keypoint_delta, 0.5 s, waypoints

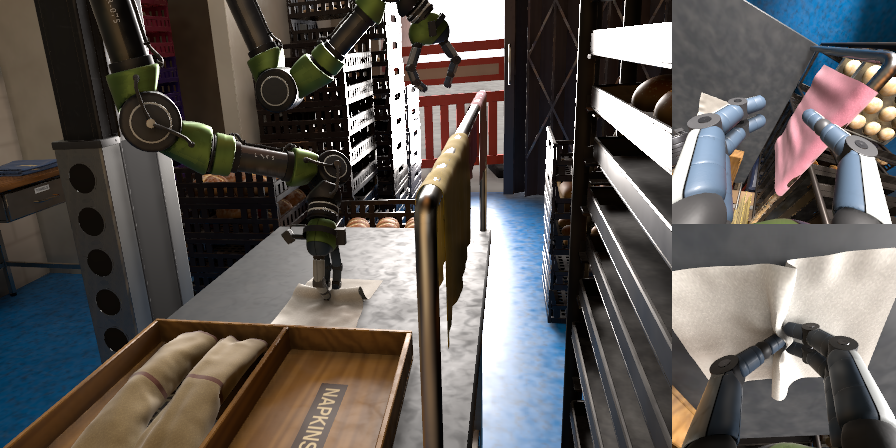R -52 448 1029, 0 100 0, 29 0 96, 0, tips 0 -8 143, 12 8 145, -12 8 145. L 220 82 1331, 8 100 -3, 99 -8 7, 40, tips 0 29 146, 12 -28 146, -12 -28 146. Base. Camera 470, -2 29 96, 100 8 0

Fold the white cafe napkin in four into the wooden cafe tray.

R498452494503501512503499512t500507497i500495498m500494498 L499500500506499500497500500t500500500i500500500m500500500 B500500500
